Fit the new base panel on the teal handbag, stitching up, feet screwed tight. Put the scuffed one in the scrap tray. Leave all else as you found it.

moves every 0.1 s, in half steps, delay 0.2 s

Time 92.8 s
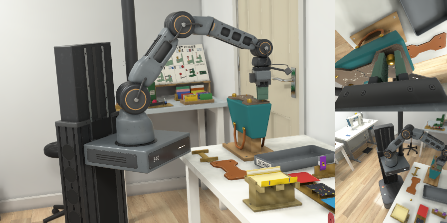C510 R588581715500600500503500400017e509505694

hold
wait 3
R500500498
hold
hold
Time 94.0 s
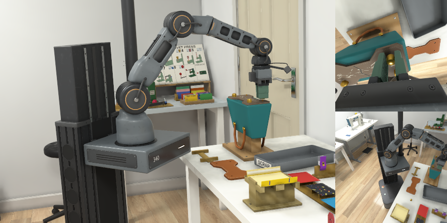C510 R587578715501600500506500400017e507503693

R435426547502564500500
R414452561500568502500
R407486570500568502500
R405514570502568500500
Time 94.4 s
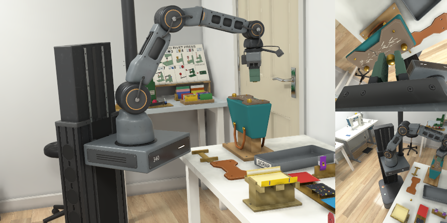C510 R577561722501600500467500406017e495497694

R407540568502568500500
R412558565502570502500
R420574561502570502500
R427586554502568502500
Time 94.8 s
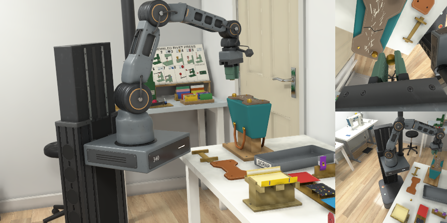C510 R556566737501600500424500435017e485493695

R437596547502568500500
R446604540502568500500
R453610535502570502500
R461614528502570502500
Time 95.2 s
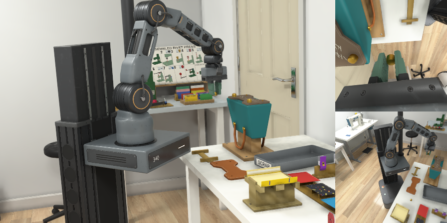C510 R543582748501600500403501474017e484494699

R470618523502570500500
R476620519502568500500
R483620512502566500500
R491616507502562500500
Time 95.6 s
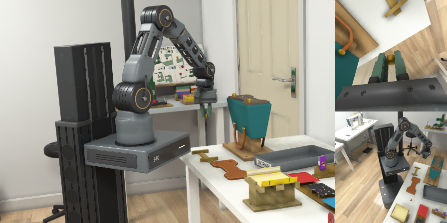C510 R533610755500600500405500533017e493501713

R496598502500544500500
R498574502500522500500
R500550500502508500500
R500530500
